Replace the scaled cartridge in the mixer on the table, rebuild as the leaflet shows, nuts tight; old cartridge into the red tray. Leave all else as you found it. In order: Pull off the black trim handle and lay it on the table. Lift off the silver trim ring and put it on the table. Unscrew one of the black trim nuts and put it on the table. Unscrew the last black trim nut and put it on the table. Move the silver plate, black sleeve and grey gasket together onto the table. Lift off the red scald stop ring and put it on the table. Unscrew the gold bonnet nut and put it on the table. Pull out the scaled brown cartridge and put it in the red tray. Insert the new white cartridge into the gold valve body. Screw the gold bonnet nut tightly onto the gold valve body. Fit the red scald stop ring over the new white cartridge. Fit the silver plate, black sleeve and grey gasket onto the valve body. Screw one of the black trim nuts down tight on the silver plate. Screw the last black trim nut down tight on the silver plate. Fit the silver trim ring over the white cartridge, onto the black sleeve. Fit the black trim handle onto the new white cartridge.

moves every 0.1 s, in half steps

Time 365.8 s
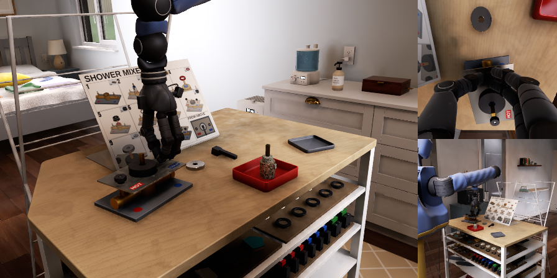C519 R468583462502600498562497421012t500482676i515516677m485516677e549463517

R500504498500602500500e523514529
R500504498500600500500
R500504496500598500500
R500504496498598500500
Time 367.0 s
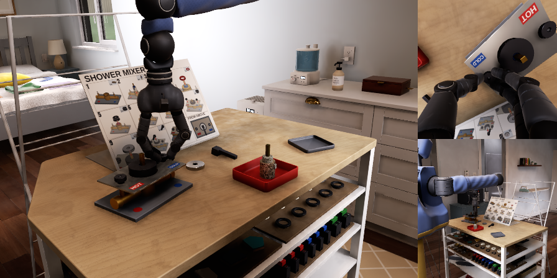C519 R469583461498600500400498491012t500482676i515517677m485516677e553480524

R494502496500594500500
R494504496500582500500e508496508
R494504498500546500500
hold
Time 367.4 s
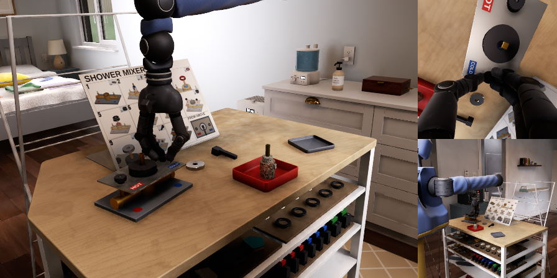C519 R469583461498600501407498537012t500482676i515517677m485516677e552482523

hold
Rt500512496i500491497m500493498e512476512
R494502498500494500500t500505498i500496499m500497499e512466512
R494498498500486500500t500499500i500501500m500501500e512454510
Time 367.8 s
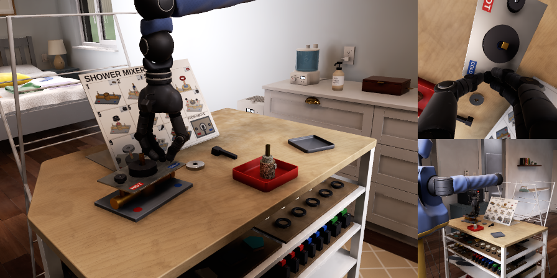C519 R469583461498600501406497534013t500481677i515517678m485516677e552480523

R494492498500480500500t500498500i500502500m500502500
R496488500500470500500t500498500i500503500m500503500e516476515
R496486500498460500500t500497500i500504500m500504500e517478517
R496496500498436500500t500496500e517472517
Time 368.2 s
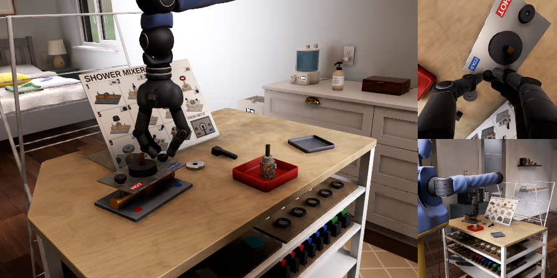C519 R469580461497600500401497510020t500478677i515521678m485520677e552476523

R496502500500414500500i500503500m500503500
R496506502502404498500m500502500
R496504502500402498500t500499500e512456506
R494502500500400500500i500501500m500501501
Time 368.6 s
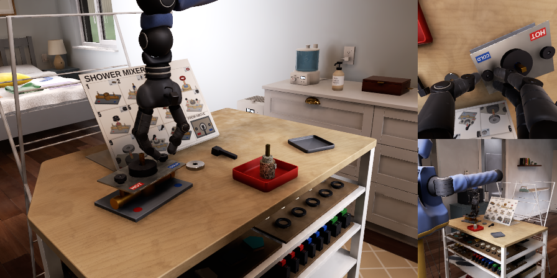C519 R469580461498600499418498443024t500476677i515523678m485522677e552471523

R496502500500400500500
R496502500500402500500
R494504502500402498500e508454500
R494504500500402498500
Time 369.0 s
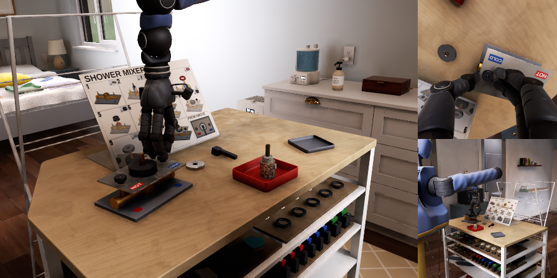C519 R469580461500600498476498403025t500475677i515523678m485523678e552466521

R494502500500400500500e506444494
R494506498500400500500
R494502500500402500500
R496504498500402500500
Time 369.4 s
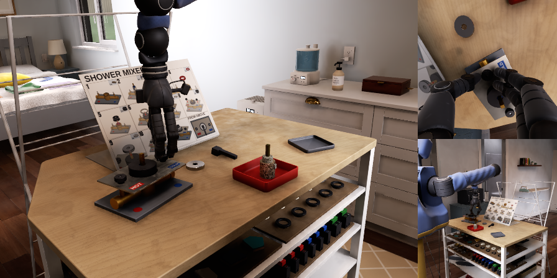C519 R468580461501600498547497412025t500475677i515523678m485523678e550459517

R494504498500400500500e504440486
R494504498500398500500
R496502498500398500500
R496504498500396500500
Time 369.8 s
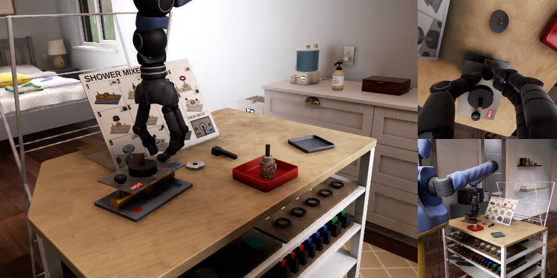C519 R468580461502600499595497468025t500475677i515523678m485523678e548451512

R496504498500396500500
R496504498500396500500e505434476
R498502498500396500500
R496502498502394500500
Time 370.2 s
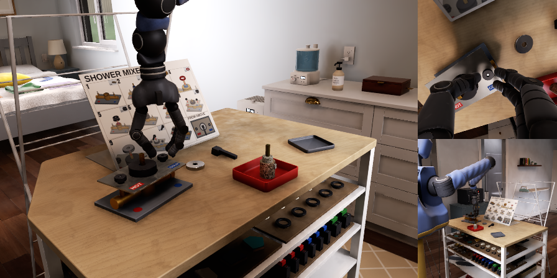C519 R468580461502600501590498543025t500475677i515523678m485523678e546442506

R496504498500392500500
R498504498500392498500e511434472
R498502500500392500500
R498504498500392500500
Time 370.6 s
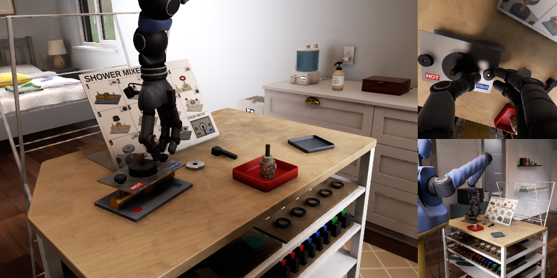C519 R468580460501600502532497595025t500475677i515523678m485523678e545433498

R498504500500392500500e515432470
R498504500500392500500
R498508500500408500500e515452482
R498520500500436500500e515488517
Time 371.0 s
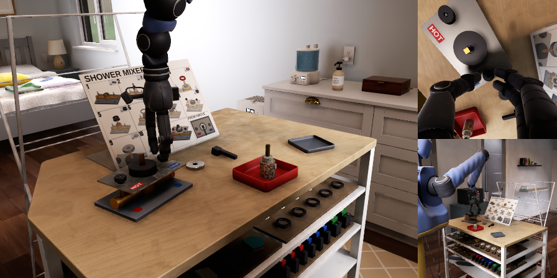C519 R469581460499600503468497595025t500475677i515523678m485523678e544426492

R498524500500462500500e515506531
R496516502500484500500
hold
hold
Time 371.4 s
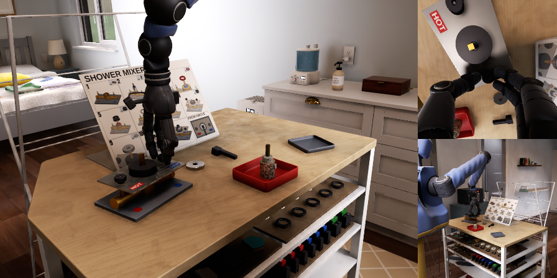C519 R469583460499600502452497588025t500475677i515523678m485523678e544430495

hold
hold
Rt500504500i500496500m500495500
Rt500505500m500494500e518484515
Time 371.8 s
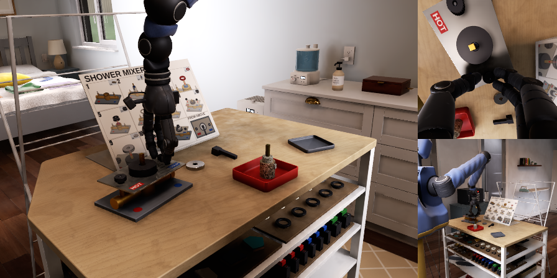C519 R469583460498600502452497588022t500477677i515522678m485521678e544430495

Rt500505500i500496500
Rt500505500i500496500m500498500e517486517
R496504500t500501500i500496500m500500499
Ri500496500
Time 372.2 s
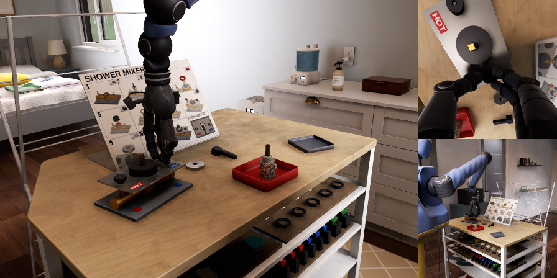C519 R469583460498600502452497588016t500480677i515518678m485519678e545432497

Rt500504499i500499500m500496499
Rt500510496i500496498m500492498
Rt500513495i500494497m500490497
Rm500492497
R496504500500506498500i500493498
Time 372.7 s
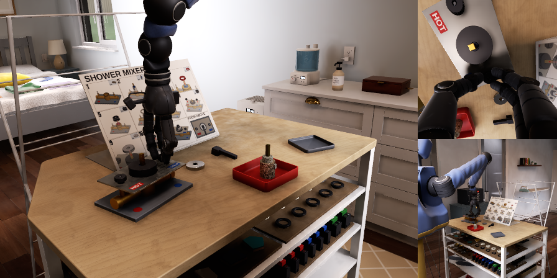C519 R469583460498600502452497588013t500482676i515517677m485517678e545432497

R494504500500544498500i500493498m500492498e517506531
R494504500500584500500
R494504502500604500500t500512495i500492497m500491497
R494504500500610500500t500514495i500491497m500490497
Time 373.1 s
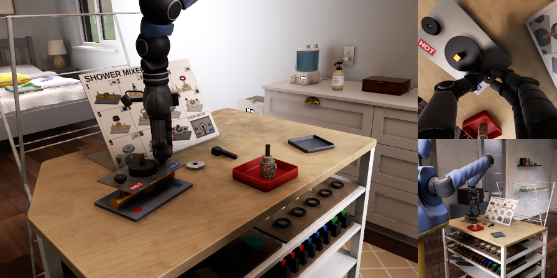C519 R468583460500600502500498600012t500482676i515517678m485516678e545439503

R494504500500610500500t500515494i500491496m500490496e517518535
R494504502500610500500
R496504502500608500500
R496504502500606500500
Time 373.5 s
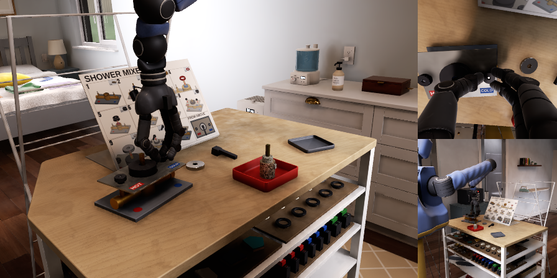C519 R468583460502600501573498569012t500482676i515517677m485516678e546449509

R496504502500606500500e517522531
R498504502500604498500
R498504502500598498500e517502523
R498504500500590500500
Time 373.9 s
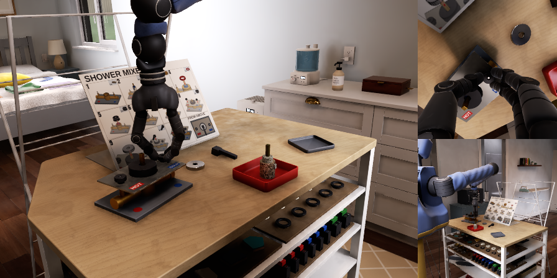C519 R468583461503600500600497501012t500482676i515516677m485516678e547456513

R498504500500590500500e519504525
R500504500500596498500
R500504500500602498500
R500504500500604500500
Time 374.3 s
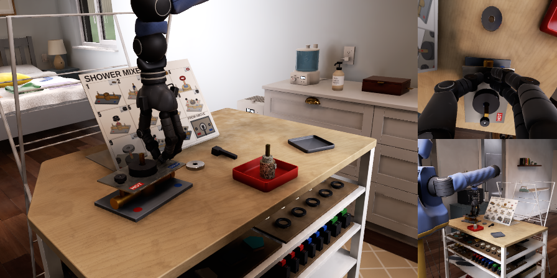C519 R468583462502600498576497435012t500482676i515516677m485516678e549462517

R500504498500602500500e523518531
R500504498500600498500
R500504498500598498500
R500504496500598500500e523512527
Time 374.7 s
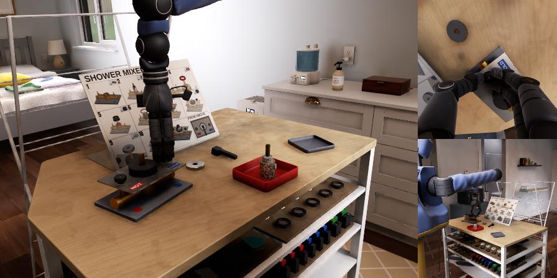C519 R468583462501600498513498401012t500482676i515516677m485516678e551470521

R498504496500598500500
R498504496500598500500
R498504496498598500500e519512523
R498504496498598500500
